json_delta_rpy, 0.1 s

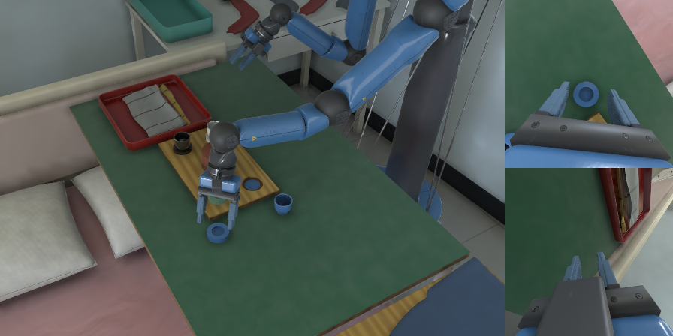R 502 -235 87, 67 0 -75, 75 0 67, 33. L 721 450 64, 19 33 -93, 87 -50 0, 71. Base. Camera 884 1376 1097, -20 -71 -67, -97 25 2

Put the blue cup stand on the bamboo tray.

{"left": {"position": {"x": 0.0, "y": 0.5, "z": -1.4}}}
